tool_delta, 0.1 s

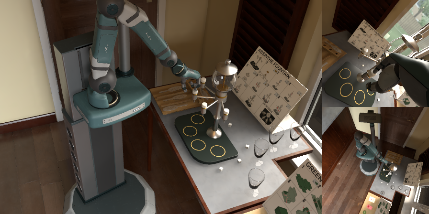R 178 1103 1341, 4 100 2, 97 -5 25, 21, tips 15 21 125, 15 70 126, 6 44 74. Base. Camera 1415, 2 67 74, 100 -4 0

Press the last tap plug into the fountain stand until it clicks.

R500500487504500500503t500500499i500507501m500500500 B500500500
